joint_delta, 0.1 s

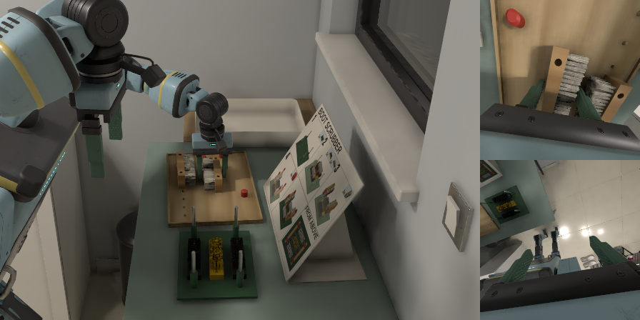R joints 15 142 56 91 -34 111 -135, 352 -251 496, 0 0 -100, 0 -100 0, 110. L joints 115 77 -98 101 87 -80 -57, 456 470 31, 0 0 -100, -99 -15 0, 59. Torso joints 395. Base. Camera 580 -1086 960, -2 87 -49, 100 4 3

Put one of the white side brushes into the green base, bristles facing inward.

L500500500500500500500479 B500500500
